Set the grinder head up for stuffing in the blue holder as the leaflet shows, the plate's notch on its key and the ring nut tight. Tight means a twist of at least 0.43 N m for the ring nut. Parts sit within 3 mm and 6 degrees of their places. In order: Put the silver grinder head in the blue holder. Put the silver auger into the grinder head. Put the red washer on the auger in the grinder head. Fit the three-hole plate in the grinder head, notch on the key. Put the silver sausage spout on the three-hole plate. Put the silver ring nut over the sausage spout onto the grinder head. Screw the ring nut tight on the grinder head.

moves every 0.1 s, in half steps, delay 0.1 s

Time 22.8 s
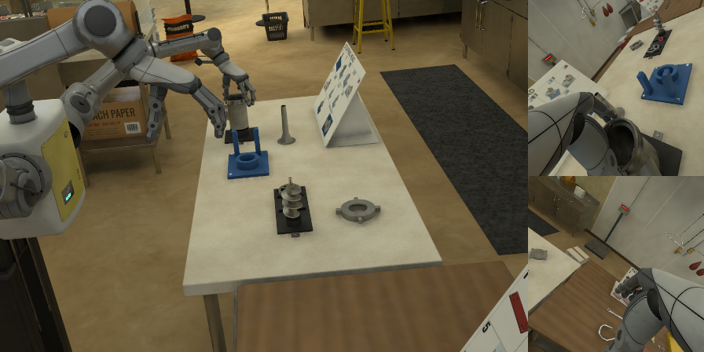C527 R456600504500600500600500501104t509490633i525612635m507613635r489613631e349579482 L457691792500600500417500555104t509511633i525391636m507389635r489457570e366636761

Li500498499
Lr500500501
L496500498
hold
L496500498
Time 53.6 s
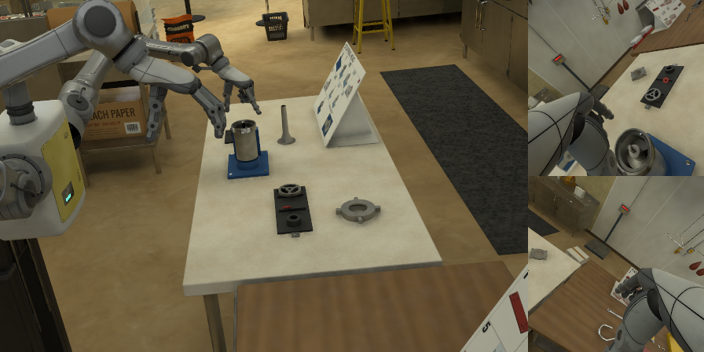C527 R456600503500600500600500501104t509490633i525612635m507613635r489613631e349579482 L465675722502600497409503541073t509509633i517388634m506453581r489457571e357622760

L513482466486492505500t502489501i500510501
L523504439483488507500t502489500i500510500
L531530420481488509500t502490498i500510499
L534542414480488507500t502490495i500510496
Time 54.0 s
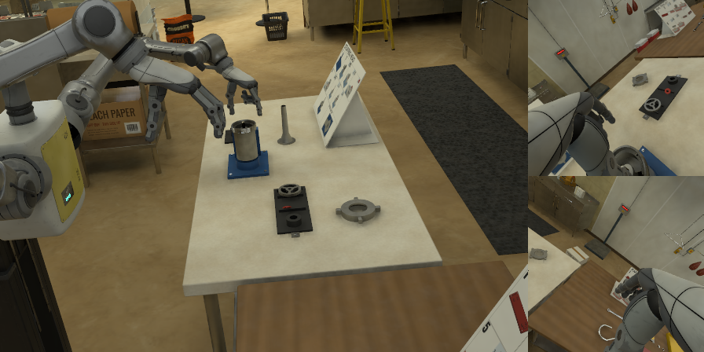C527 R455600503500600500600500501104t509490633i525612635m507613635r489613631e349579482 L469674712498599487406502534053t511496634i516400636m506453581r489457571e363625759

L532542415481488504500t502491492i500510493
L529542414480486502500t502491490i500510490
L529544414480486502500t502490493i500510492e560550484
L532544415480488502500t502490496i501510495e556548482
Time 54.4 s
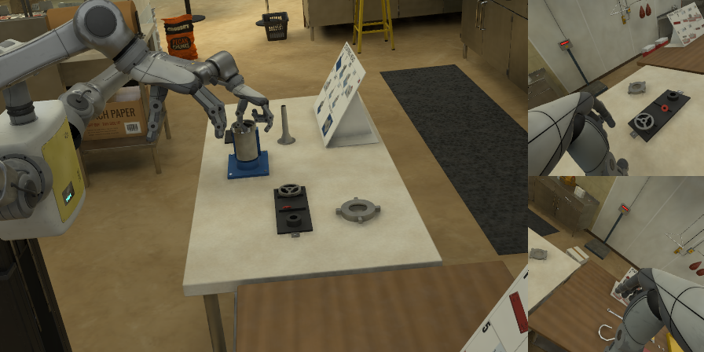C527 R456600503500600500600500501104t509490633i525612635m507613635r489613631e349579482 L477684693496596472403503525033t514483625i516415627m506453581r489457571e375636758

Re504500502 L532542415480488502500t501492498i501509498e558556478
L532544415480486502500t501495499i500503499
L532542415480486502500i500503500
L529546417480488502500t499504503i500501500
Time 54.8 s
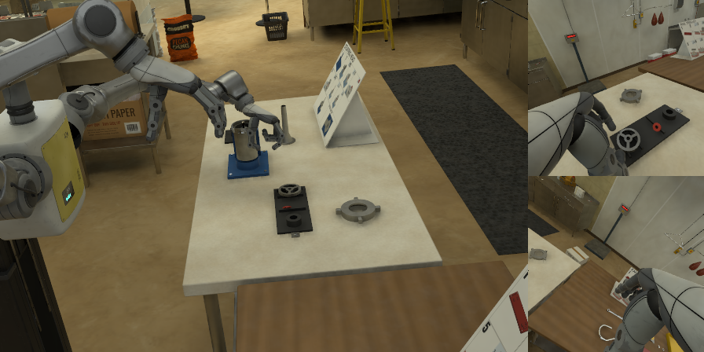C527 R456600503500600500600500501104t509490633i525612635m507613635r489613631e349579482 L485693674496591458401503515020t516475622i517423623m506453581r489457571e388647753

L531544416480488502500t499503502i501507499m500500498r500499499
L531546416480486502500t500499500i500502500m500500499r500499500
L530550422480486502500t501495498i500502500
L524558438480486502500i500498501m500500501r500500501
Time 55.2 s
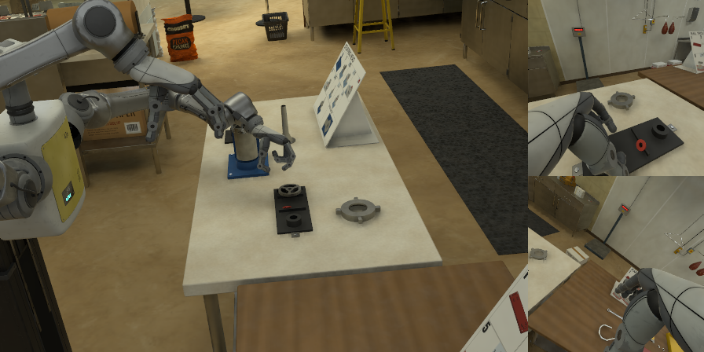C527 R456600503500600500600500501104t509490633i525612635m507613635r489613631e349579482 L492702656498583445400501506020t515476623i518427623m506453579r489456571e398663745

L515562457481488501500
L505554479487490499500i500499500
L499536496492494499500
L496516501
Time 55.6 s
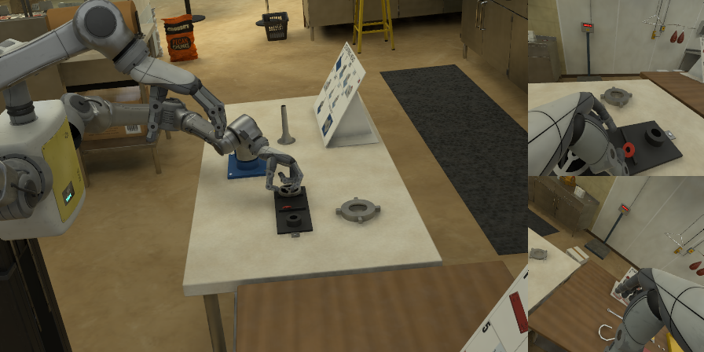C527 R456601503500600500600500501104t509490633i525612635m507613635r489613631e349579482 L495714648501576436400500498017t516473622i518426624m506453580r489456571e401679738

L497504502
L498500501
hold
hold
hold
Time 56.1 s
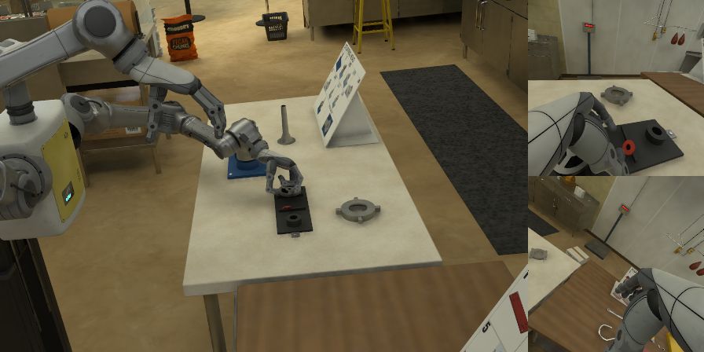C527 R456601503500600500600500501104t509490633i525612635m507613635r489613631e349579482 L495715648502576435400500498017t516473622i518426624m506453580r489456571e400681738

L498498504
hold
hold
hold
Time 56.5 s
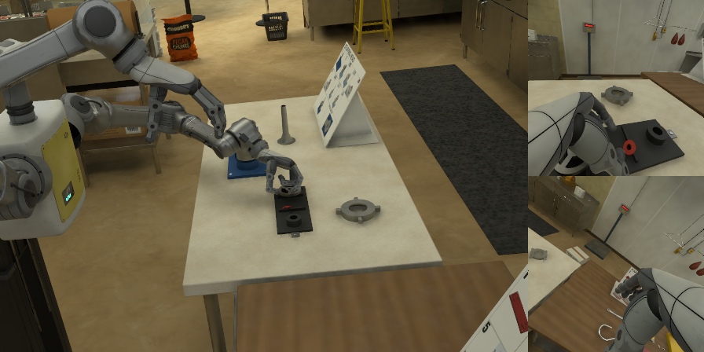C527 R456600503500600500600500501104t509490633i525612635m507613635r489613631e349579482 L495715648502576435400500498017t516473622i518426624m506453580r489456571e400681738

L499510488506500501500
L501520474513500501500
L502526469513500501500e526512471
L500526470510500500500
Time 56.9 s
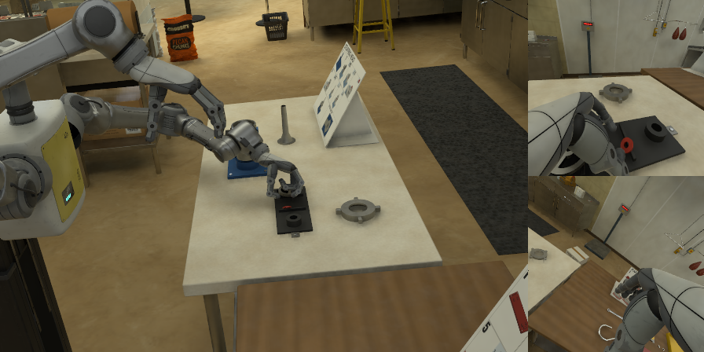C527 R456600503500600500600500501104t509490633i525612635m507613635r489613631e349579482 L496718645501579439400500498017t516473622i518426624m506453580r489456571e402682736

L498522477507500500500
L497516485
L498510494
hold
